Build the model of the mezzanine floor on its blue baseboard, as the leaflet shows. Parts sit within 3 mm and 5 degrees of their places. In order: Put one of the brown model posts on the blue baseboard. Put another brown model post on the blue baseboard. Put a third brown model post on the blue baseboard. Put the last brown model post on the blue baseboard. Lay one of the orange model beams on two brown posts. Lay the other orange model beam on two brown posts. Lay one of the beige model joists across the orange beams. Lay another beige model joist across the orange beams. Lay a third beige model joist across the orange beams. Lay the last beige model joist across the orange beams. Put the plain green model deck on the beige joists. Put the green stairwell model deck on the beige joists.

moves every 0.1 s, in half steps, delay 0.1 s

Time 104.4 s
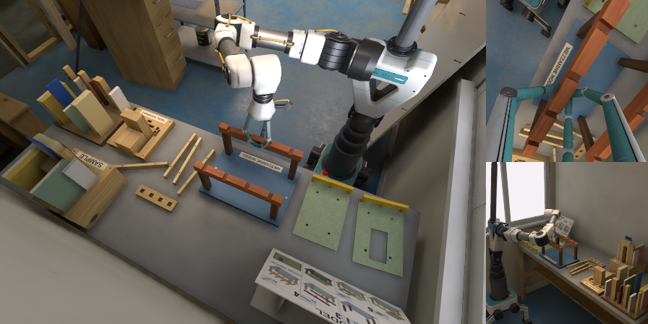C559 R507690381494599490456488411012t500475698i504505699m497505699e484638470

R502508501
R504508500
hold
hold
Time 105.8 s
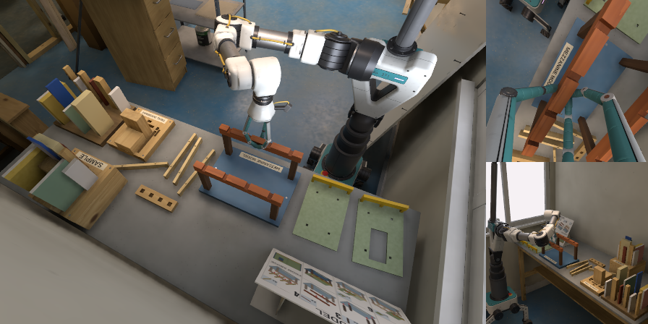C559 R507691381494599490456488411013t500474698i504505699m497505699e484638470

Rt500499500i502500500m498500500
Rt500499500i502500500m498500500
Rt500499500i502500500m498500500
Rt500497500i504502500m496502500
Rt500489501i516507500m484507500
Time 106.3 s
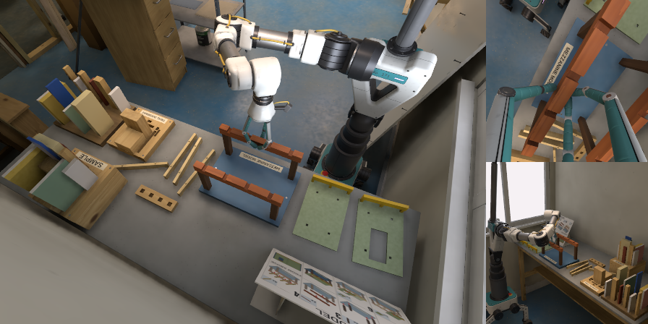C559 R507691381494599490456488411021t500470698i508507699m493507700e484638470

Rt500488501i519509500m480509500
Rt500493501
Rt500500501i506503500
Rt500503500
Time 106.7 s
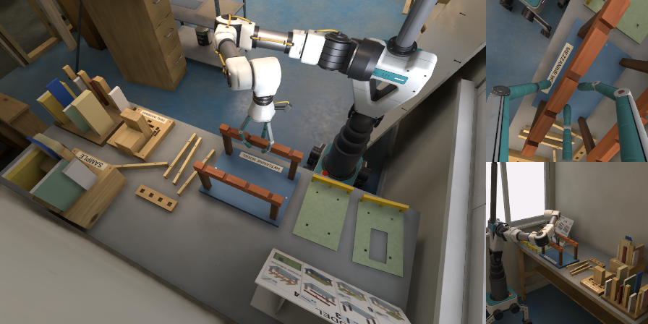C559 R507691381494599490456488411055t500460700i526516700m473516700e484638470

Rt500504500
Rt500504500m500499500
Rt500504500
Rt500504500
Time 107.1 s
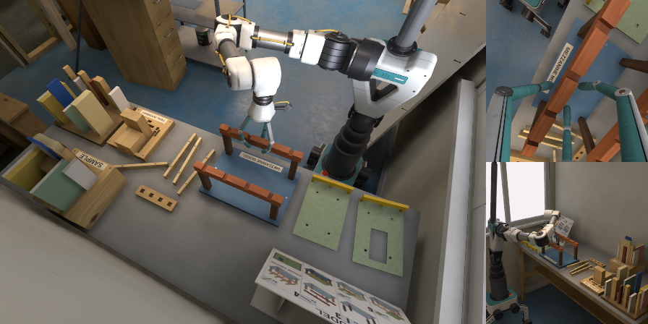C559 R507691381494599490456488411052t500465700i527516700m473515700e484638470

Rt500504500
R504490502t500504500i496497500m505498500
R504474502t500508500m505497500
R504454502500502500500t500506500i496497500m505497500
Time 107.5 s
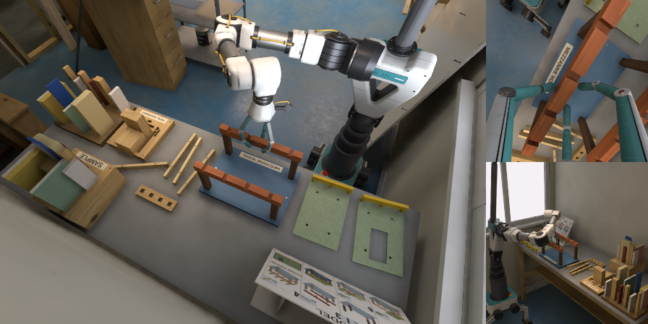C559 R507690381494599490455488411042t500471700i524514700m477513700e484638470

R503432503499508497500t500506500i496497500m505497500
R496418505498516495500t500503499i497498499m504498499
R484408506496528489500t500512496i486492495m515492495
R465410508495538487500t500521493i475486491m525486490
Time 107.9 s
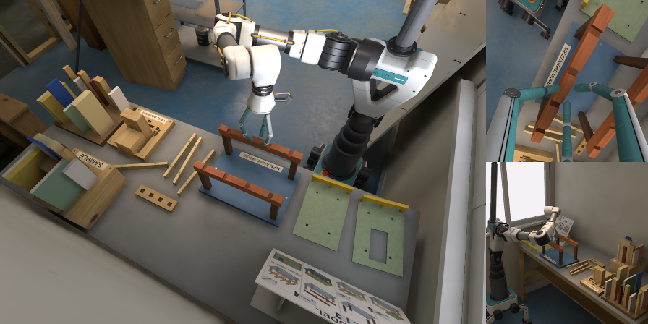C559 R506679381496599489449489415024t500481698i516509698m485509698e484635469

R445424510493544486500t500497502i503502502m496502502
R428446513491548485500t500489504i512507505
R417472513490548484500m487508504
R413492513489548486500
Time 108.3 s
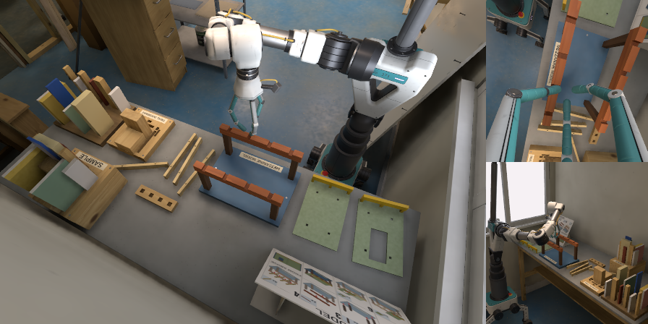C559 R496669383501599485429491431028t500479699i518510699m482510700e484636472

R413510513488548488500
R415522512488548488500
R420532512485548489500
R425538510484548491500
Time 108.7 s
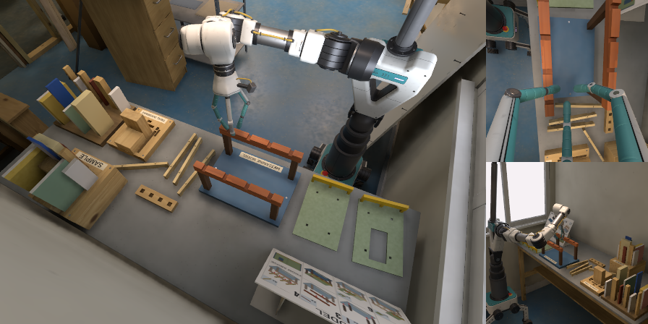C559 R482672384504597478412493452030t500479699i518510699m481511699e486640479

R430544510484548491500
R433548507484548493500
R436552506484548493500
R438554507483548494500
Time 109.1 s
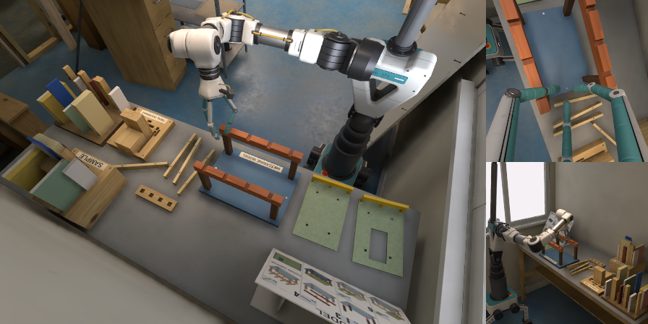C559 R470679384502595469403494478030t500479699i518510699m481511699e488645487

R442558507483548494500
R445560506482548496500
R448566503481548498500
R451568502480548500500
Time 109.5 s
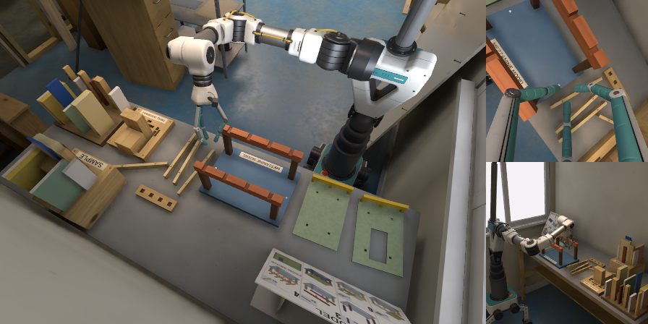C559 R462688385496592462400496501030t500479699i518510699m481511699e490648493

R453572501480548500500
R457576498482546501500
R460582495481546502500
R465586490481546502500
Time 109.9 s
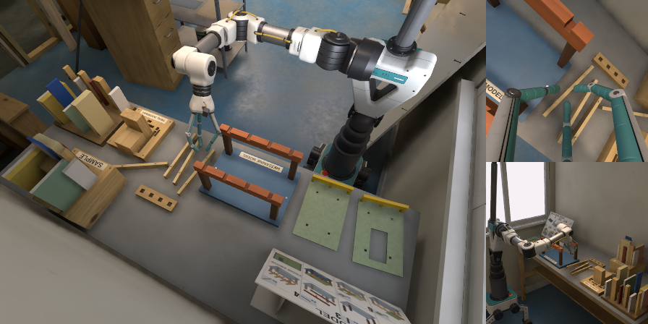C559 R453700384485588455404498527030t500479699i518510699m481511699e493650499

R471588487482546505500
R478584486485540504500
R485576484489528504500
R491558487492516503500
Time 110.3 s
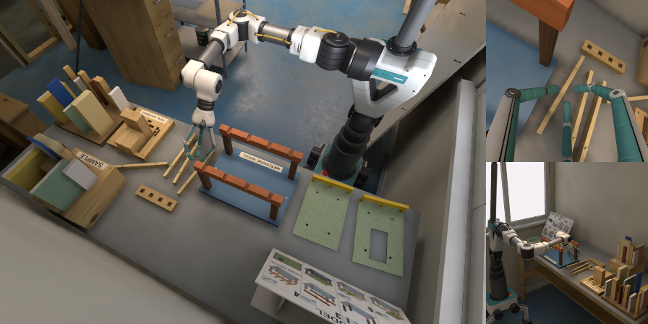C559 R446715382471583452414500551030t500479699i518510699m481511699e494652501

R495534491
R500514496497504501500
hold
hold
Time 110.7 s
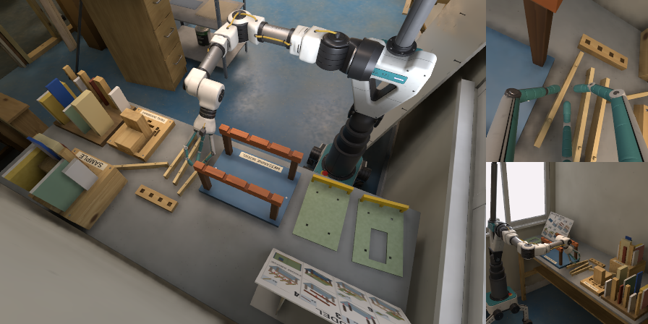C559 R445720381469582452416500554030t500479699i518510699m481511699e494652501

hold
hold
hold
hold
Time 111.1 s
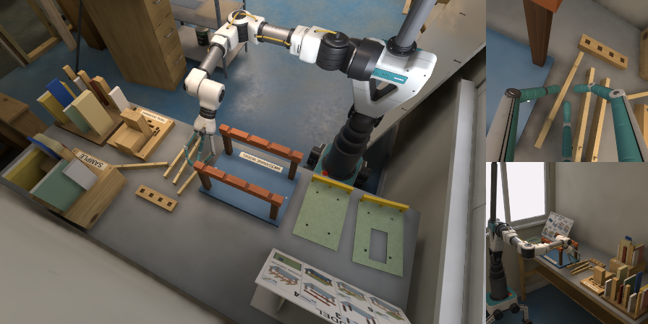C559 R445720381469582452416500554030t500479699i518510699m481511699e494652501

R503498499
R500512496
R498526490
R495538487502498501500
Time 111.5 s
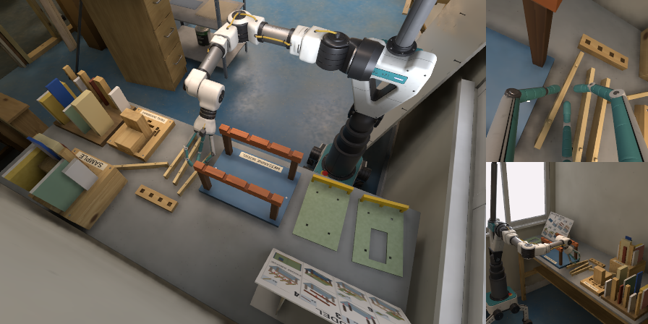C559 R445721380469582452416500554030t500479699i518510699m481511699e493652500

R495542487
R494540489
R497534492
R499520493
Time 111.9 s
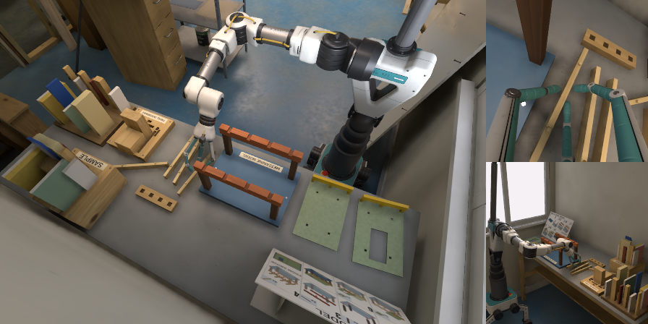C559 R444728378469582452415500553030t500479699i518510699m481511699e492652497

R502510496
hold
Rt500502500i498499500m502499500
Rt500504500i496498500m503498500
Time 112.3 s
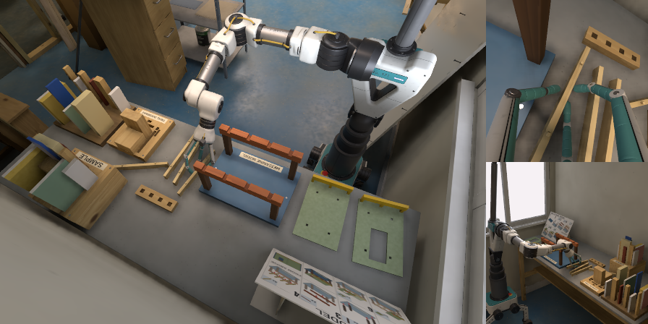C559 R443730377469582452415500553029t500479699i518510699m482511699e491652496

Rt500504500i496498500m503498500
Rt500504500i496498500m504498500
Rt500504500i496498500m503498500
Rt500504500i496498500m504498500
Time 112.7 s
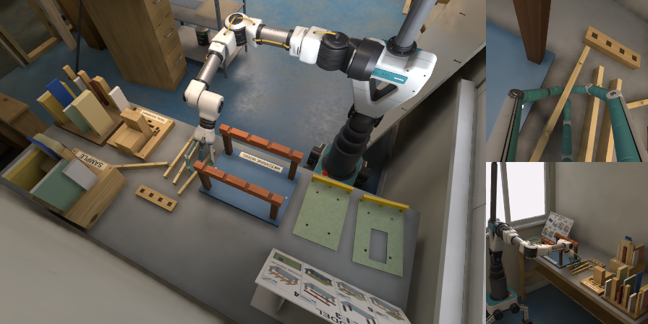C559 R443730377469582452415500553018t500484699i513508699m486508699e491652496

Rt500499500i496497500m504498500
Rt500499500i501500500m504497500
Rm504497500
Rm504497500
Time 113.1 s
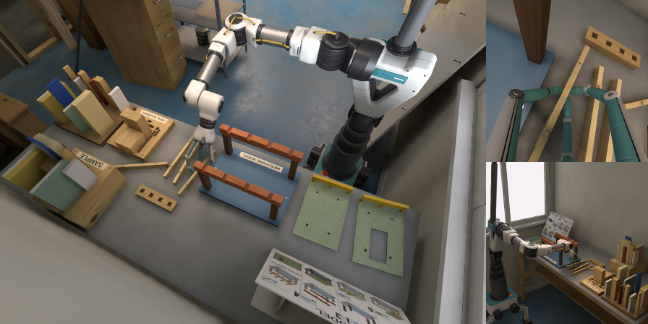C559 R443730377469582452415500553015t500483700i512507700m490507700e491652496

Rt500502499i498498499m501498499
Rt500509497i489494496m508494496
Rt500515494i481489492m516490492
Rt500519493i481488491m520487490
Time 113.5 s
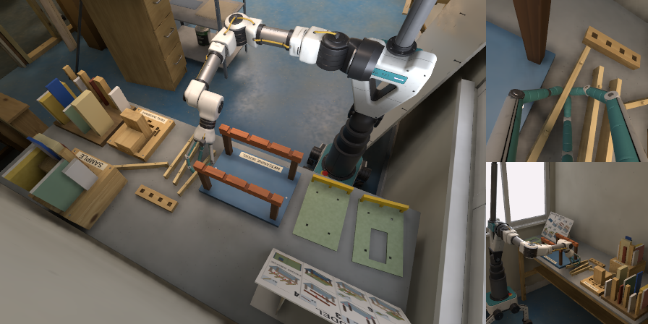C559 R443730377469582452415500553008t500485699i507506698m494505698e491652496

Ri487488494m516487492
Ri488488494m515486492
Rt500517494i484488492m517487491
hold
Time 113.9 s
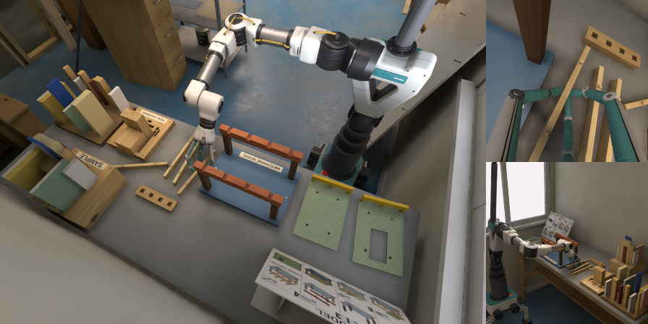C559 R443730377469582452415500553006t500486698i505505697m496505698e491652496

hold
R502474501
R502450501
R497414501
R494386504500498500500
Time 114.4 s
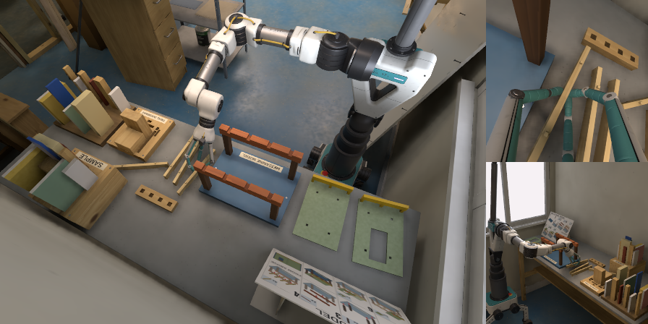C559 R443726377469582452415500553006t500486698i505505697m496505698e492652497

R489364504
R491352505498496499500
R499346502
R512346497498496499500
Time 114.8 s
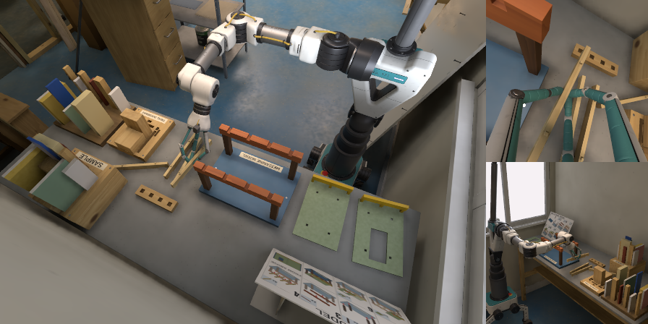C559 R441706378470582451415500552006t500486698i505505697m496505698e492650498

R535354490501496498500
R558370483501496498500
R584390475500496500500
R607412468500496500500
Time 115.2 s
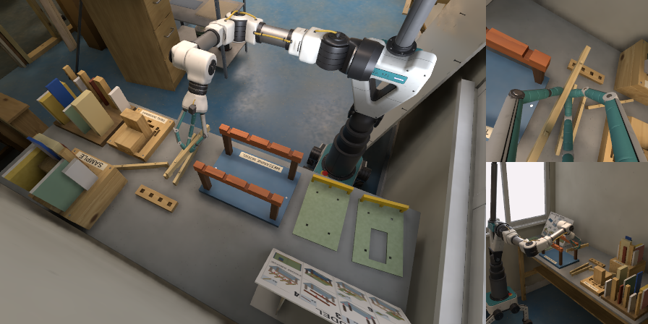C559 R445686377472582450414501551006t500486698i505505697m496505698e491649495

R628438462500496500500
R638458458500496500500
R644476454499496497500
R649486454499496497500
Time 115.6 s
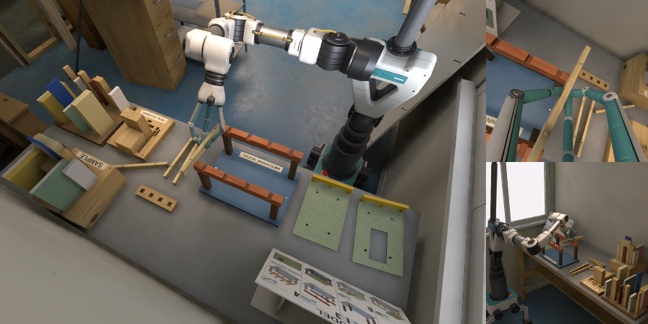C559 R463674371473582450413501549006t500486698i505505697m496505698e489646490

R649494454499494497500
R649498454
R648498455
R651498454500496500500
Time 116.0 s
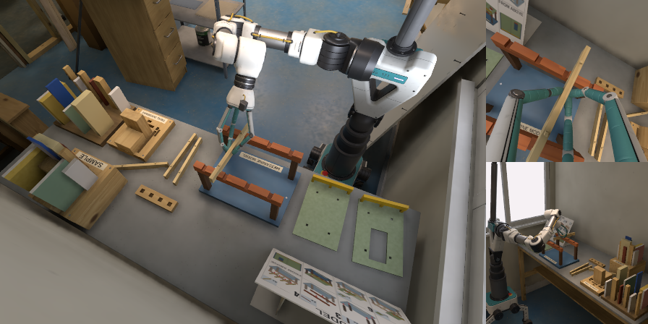C559 R489673362475582449412502547006t500486698i505505697m496505698e485644477

R649498454501494498500
R645500456
R630506461499496497500
R609516468
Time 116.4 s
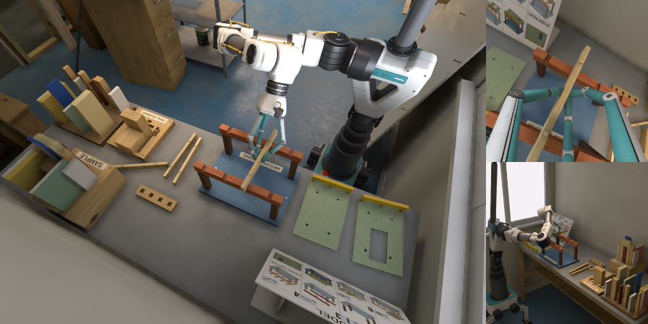C559 R512673354476582448410502544006t500486698i505505697m496505698e482640459

R575530479
R544540489
R521532497500498500500e505462518
R509518500
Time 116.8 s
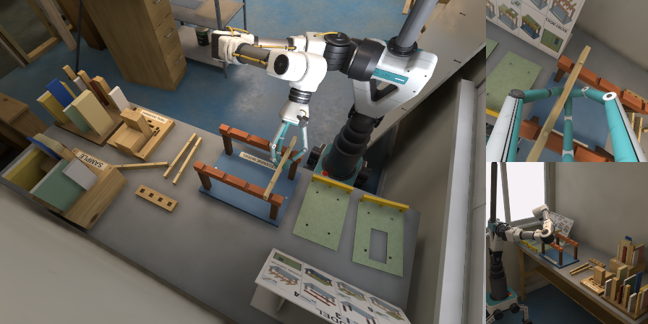C559 R523678350477582448410503544006t500486698i505505697m496505698e482639451

hold
hold
hold
hold
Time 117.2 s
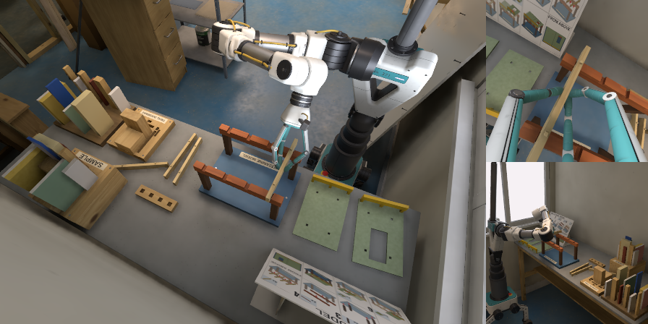C559 R524680350477582448410503543006t500486698i505505697m496505698e483634453

hold
R504498502
R504502500
R504504502
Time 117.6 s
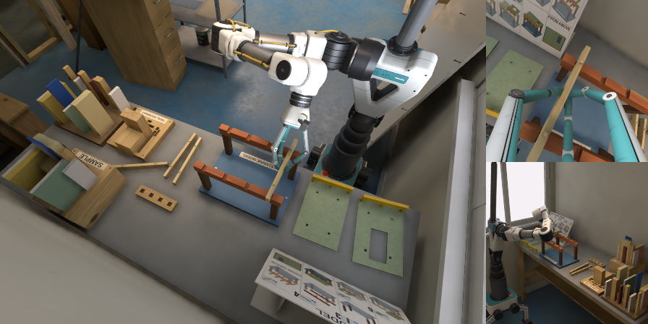C559 R524680350477582448410503543006t500486698i505505697m496505698e483634454

R502506501
R502508501
R502508501
R503508499
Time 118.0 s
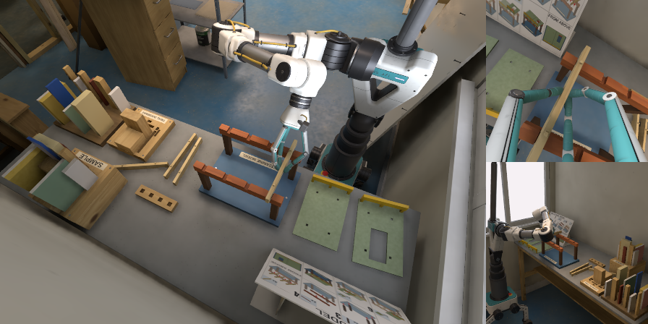C559 R524682350478582448410503543006t500486698i505505697m496505698e483635454

R503508499
R504508502
R504510502
R504510502
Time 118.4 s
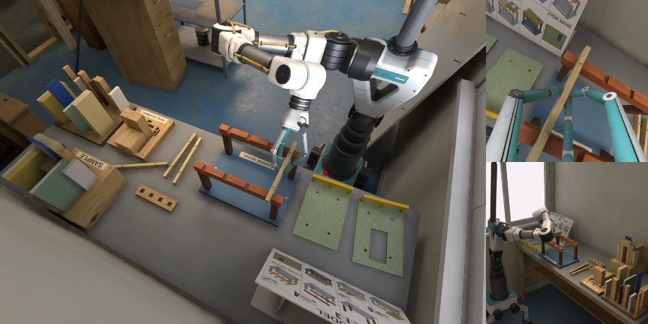C559 R524683350477582448410503543006t500486698i505505697m496505698e482635454

R504512502
R504512502
R504512502
R504508500
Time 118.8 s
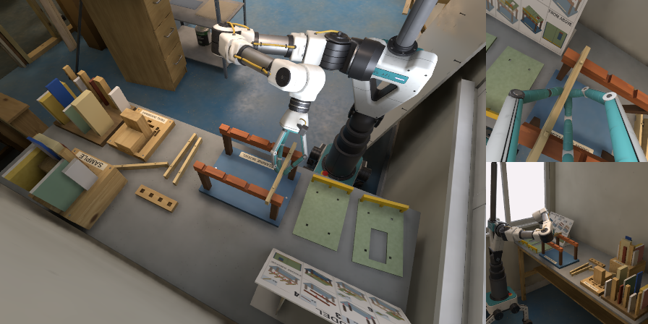C559 R524686350477582448410503543006t500486698i505505697m496505698e482636454

hold
R503500499
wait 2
Rt500509497i492494496m508494496
Rt500501500i500500501m500500501
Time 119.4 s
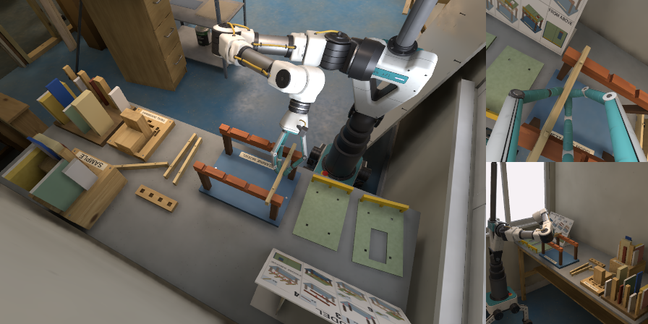C559 R524686350477582447410503543008t500485699i506506698m495506698e482637454

R504500502t500499500i501500500m499500500
Rt500499500i501500500m499500500
Rt500498499i502500499m498500499
Rt500498500i502501500m498501500
Rt500495501i509504501m490504501
Rm490503501
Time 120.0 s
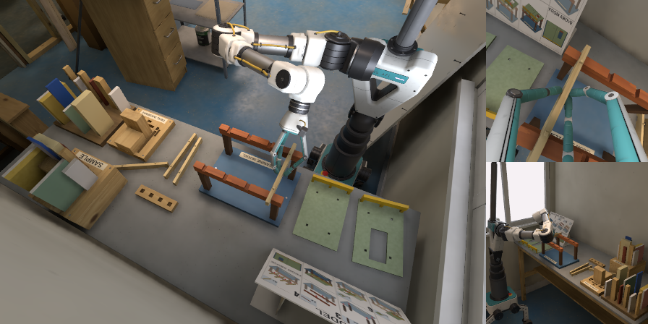C559 R524687350477582448410503543014t500482698i508507697m493507698e482637454

Rt500498500i507502501m492502501
Rt500501500i503500501
Ri502500501
hold
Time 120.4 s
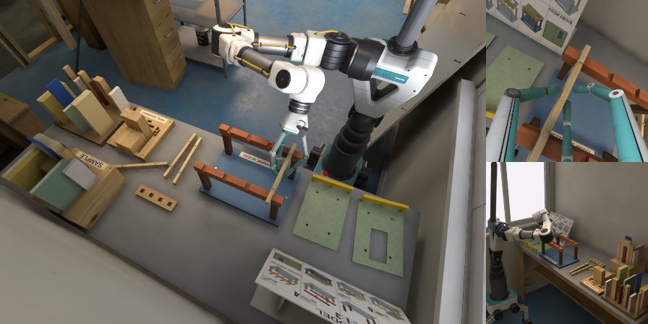C559 R524687350477582448410503543028t500480699i517510699m483510699e482637454

Rm499500500
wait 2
R505478504t500499500i501500500m499501500
R506460507
R503442512
R496438518
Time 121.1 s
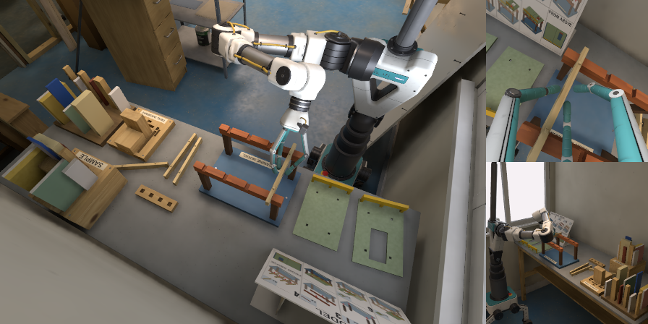C559 R524683351477582447410503543029t500479699i518510699m482511699e482636454

R470448526
R439462533
R407482541502498501500
R384496546
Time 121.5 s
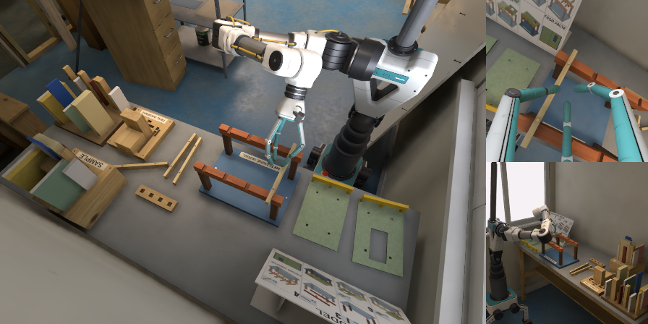C559 R516675356478582448410503543030t500479699i518510699m482511699e483637464

R372510549503498499500
R369518550503498499500
R367526549
R368530548504498502500
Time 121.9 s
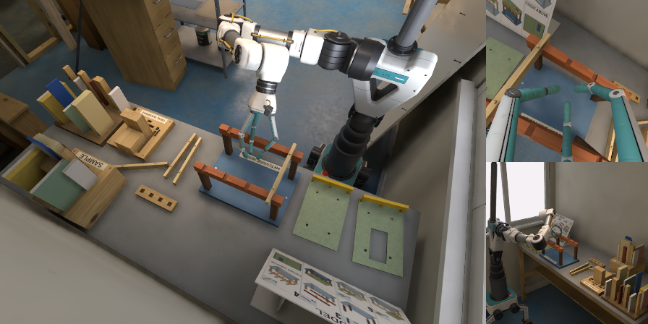C559 R498677363479583448409503542030t500479699i518510699m482511699e485642478

R369536546
R370538544504498502500
R371542542
R371546542502498501500
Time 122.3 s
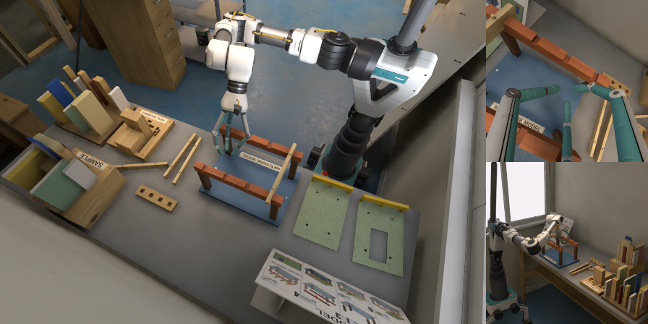C559 R475684371480584450409502541030t500479699i518510699m482511699e490647493

R373550541502498501500
R373554541502498501500
R377558538503498503500
R378564537503498503500
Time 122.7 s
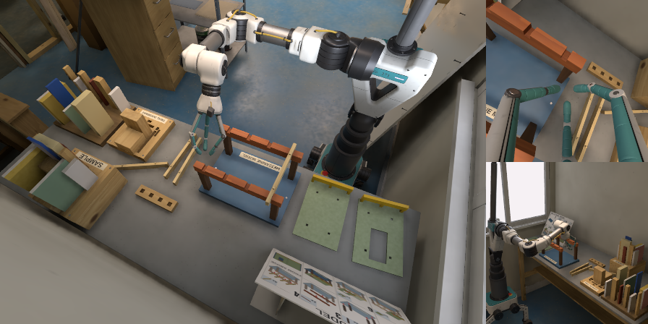C559 R454693377481585450408502539030t500479699i518510699m482511699e492649497

R383572535
R389580531502498501500
R402590521502498501500
R420596512
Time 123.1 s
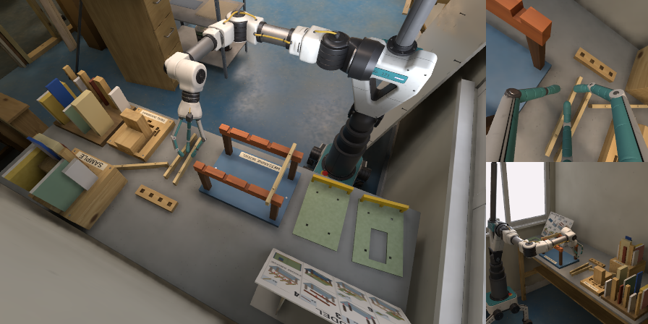C559 R436706382481585451407501538030t500479699i518510699m482511699e492650497

R447586500
R472568494
R490540493
hold
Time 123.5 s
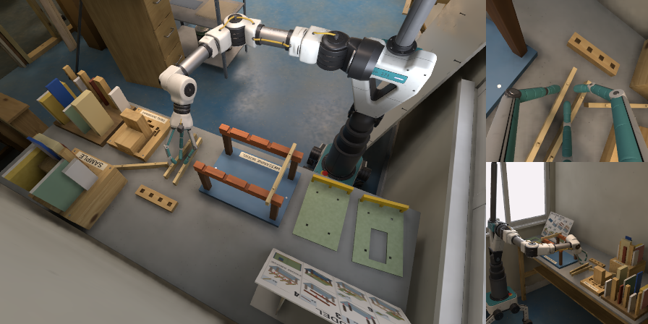C559 R429718382481585452407501538030t500479699i518510699m482511699e490651493

R503506499
hold
hold
hold
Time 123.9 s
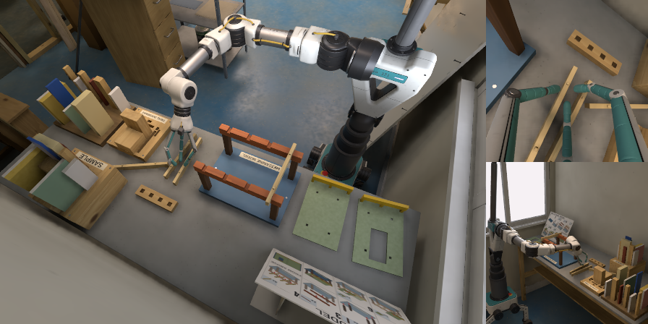C559 R428720382481585452407500538030t500479699i518510699m482511699e490652493

R502510495
R501526489502498501500
R498540486
R498544486
R499540488
